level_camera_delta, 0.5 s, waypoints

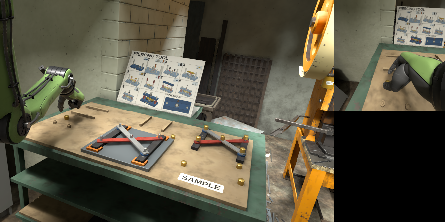R -373 363 940, -42 87 27, 53 -1 85, 16, tips 15 25 124, 15 68 125, 6 44 74, -10 40 66. Base. Camera 427, 3 34 94, 99 -10 0

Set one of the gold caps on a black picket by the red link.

R499534503500500500501t500499500i500500500m500500500r500500500 B500500500
